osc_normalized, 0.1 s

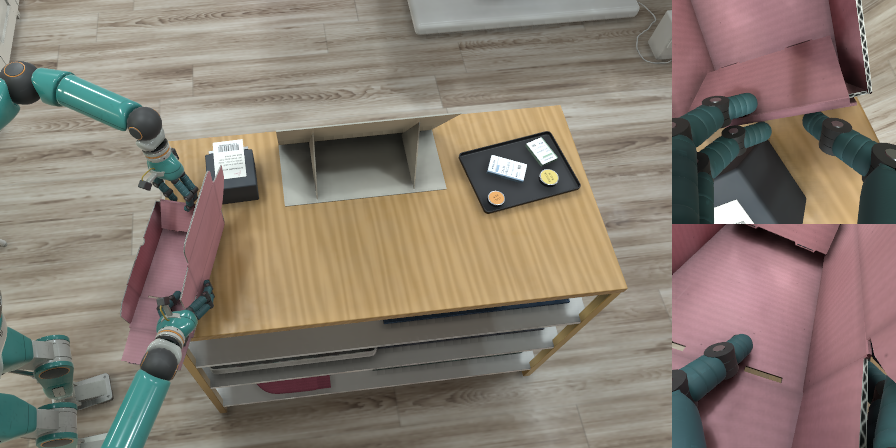R 531 0 845, 30 82 -49, 94 -16 30, 58, tips 0 -33 144, 12 46 146, -12 38 147. L 556 220 897, 8 -29 -95, -71 66 -26, 28, tips 0 23 142, 12 -28 145, -12 -17 143. Base. Camera 697 -610 2203, 14 45 -88, 96 -27 1

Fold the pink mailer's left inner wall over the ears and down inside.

[0.000, 0.000, 0.000, 0.000, 0.000, 0.000, 0.05, 0.000, 0.000, 0.000, 0.000, 0.000, 0.000, 0.000, 0.000, 0.000, 0.011, -0.004, 0.001, -0.004, -0.006, -0.003, 0.54, 0.000, 0.110, 0.040, 0.000, -0.111, 0.034, 0.000, -0.119, 0.030, 0.000, 0.000, 0.000]
